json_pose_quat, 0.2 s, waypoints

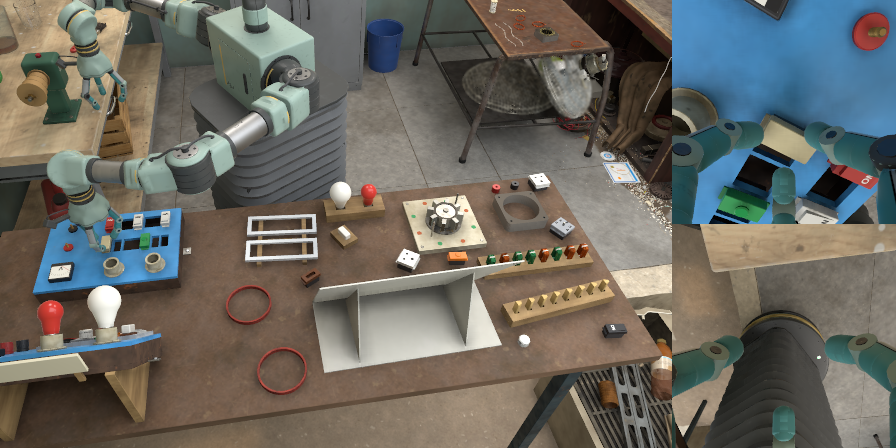R 390 -291 1004, -2 -1 -100, -91 -40 2, 66, tips 0 -41 147, 36 20 147, -35 20 147. L 603 115 886, 0 0 -100, 50 -87 0, 35, tips 0 26 146, 22 -13 146, -22 -13 146. Base. Camera 702 1177 1903, -43 -53 -73, -78 62 1
{"right": {"position": [0.390, -0.291, 1.004], "rotation": [0.007, 0.838, -0.546, -0.004], "gripper": 0.066, "thumb": [0.000, -0.041, 0.147], "index": [0.036, 0.020, 0.147], "middle": [-0.035, 0.020, 0.147]}, "left": {"position": [0.603, 0.115, 0.886], "rotation": [0.001, 0.967, 0.256, -0.003], "gripper": 0.035, "thumb": [0.000, 0.026, 0.146], "index": [0.022, -0.013, 0.146], "middle": [-0.022, -0.013, 0.146]}, "base": [0.000, 0.000, 0.000]}

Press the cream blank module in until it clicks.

{"right": {"index": [0.036, 0.021, 0.147], "middle": [-0.036, 0.020, 0.147]}, "left": {"position": [0.600, 0.110, 0.888], "rotation": [-0.001, 0.967, 0.256, 0.000], "index": [0.022, -0.012, 0.146]}}
